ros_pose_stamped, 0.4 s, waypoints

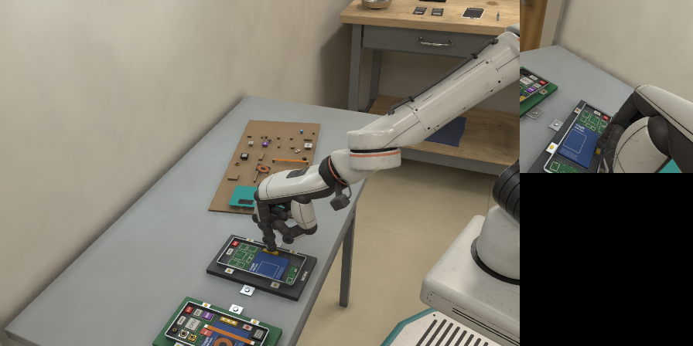R 407 413 42, 10 18 -98, 94 29 15, 0, tips 30 62 114, 25 68 177, 9 62 106, -14 57 94, -31 55 85. Base. Camera -74 927 706, 58 -58 -57, -74 -67 -5
pose: {position: {x: 0.4073, y: 0.4135, z: 0.0416}, orientation: {x: -0.586, y: -0.804, z: -0.103, w: 0.014}}
gripper: {position: 0.0000}
thumb: {thumb_x: 0.0298, thumb_y: 0.0624, thumb_z: 0.1141}
index: {index_x: 0.0248, index_y: 0.0682, index_z: 0.1769}
middle: {middle_x: 0.0088, middle_y: 0.0617, middle_z: 0.1056}
ring: {ring_x: -0.0143, ring_y: 0.0570, ring_z: 0.0940}
little: {little_x: -0.0315, little_y: 0.0552, little_z: 0.0846}
base: {forward: 0.0000, left: 0.0000, turn_left: 0.000}

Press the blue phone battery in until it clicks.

pose: {position: {x: 0.4079, y: 0.4123, z: 0.0177}, orientation: {x: -0.586, y: -0.804, z: -0.099, w: 0.016}}
thumb: {thumb_x: 0.0298, thumb_y: 0.0625, thumb_z: 0.1142}
index: {index_x: 0.0244, index_y: 0.0688, index_z: 0.1772}
middle: {middle_x: 0.0092, middle_y: 0.0617, middle_z: 0.1059}
ring: {ring_x: -0.0143, ring_y: 0.0571, ring_z: 0.0939}
little: {little_x: -0.0312, little_y: 0.0554, little_z: 0.0851}
base: {forward: -0.0001, left: 0.0001, turn_left: 0.000}
